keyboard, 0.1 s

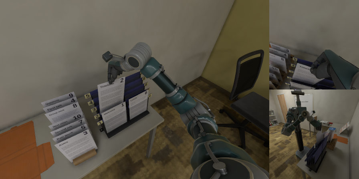R -116 376 459, -37 93 -8, -44 -9 89, 0, tips 15 40 124, 17 51 125, 7 45 63, -10 43 56, -22 42 51. Base. Camera 771, 0 69 73, 100 0 0

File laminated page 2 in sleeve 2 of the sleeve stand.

> a5 f12 s3 e1 l1 thumb 2 1 1
